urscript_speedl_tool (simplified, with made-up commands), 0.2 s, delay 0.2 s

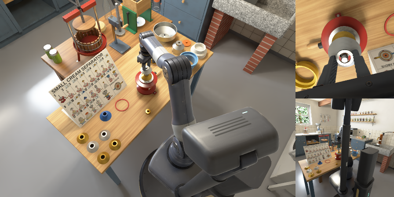R 0 937 782, -1 100 0, -66 -1 -75, 33. Base. Camera 1155, 1 86 51, 100 -1 0

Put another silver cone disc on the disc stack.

speedl(in_tool([0.000, 0.002, 0.116, 0.00, 0.00, 0.00]), a=5)
rq_move(207)
set_base([0.000, 0.000, 0.00])
